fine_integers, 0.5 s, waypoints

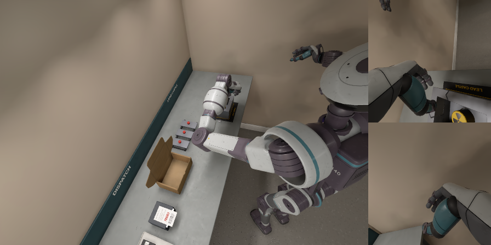R 611 -427 366, 71 45 -54, 53 -85 1, 43, tips 22 26 153, 34 90 154, 9 89 155. L 737 -24 131, 34 7 -94, 1 100 8, 43, tips 21 -26 153, 34 -89 154, 9 -89 154. Base. Camera -195 592 1204, 62 -13 -77, -39 -90 -17
61099,-42652,36644,-24466,-7125,-13391,4282,2174,2610,15279,3405,8980,15407,937,8883,15479,73750,-2428,13069,335,27923,1134,4256,2101,-2637,15272,3387,-8937,15427,905,-8928,15442,0,0,0

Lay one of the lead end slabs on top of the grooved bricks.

61138,-42667,36651,-24468,-7126,-13392,4302,2172,2620,15280,3407,8972,15408,940,8880,15483,76642,-2625,14698,339,27943,1138,4273,2103,-2594,15276,3389,-8920,15426,913,-8973,15445,-3,10,0
